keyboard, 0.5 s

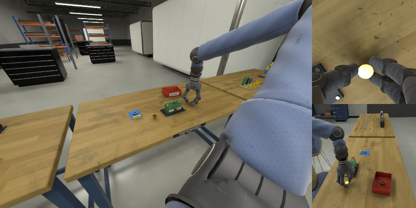R 273 440 748, 0 100 1, 99 0 -11, 16, tips 0 -20 176, 15 18 178, -15 20 178. Camera 475, 0 52 85, 100 0 0

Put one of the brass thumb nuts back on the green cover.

> r20 q2 x15 thumb 0 1 0 index 0 -2 -1 middle 0 -2 0
